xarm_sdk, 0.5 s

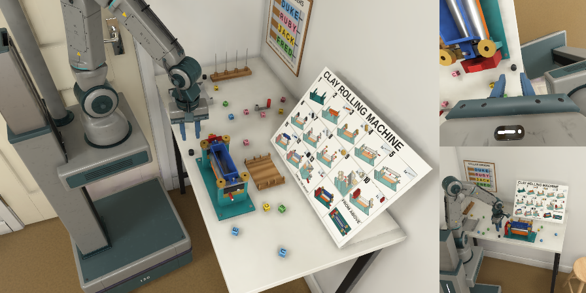R 280 -235 91, 0 0 -100, -97 25 0, 32. Camera 24 -933 796, 32 62 -72, 89 -46 0
arm.set_servo_cartesian([280.1, -234.9, 90.5, -179.9, 0.0, -104.6])
arm.set_gripper_position(244)

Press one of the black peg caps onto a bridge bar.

arm.set_servo_cartesian([279.0, -230.3, 58.1, -179.9, -0.2, -104.9])
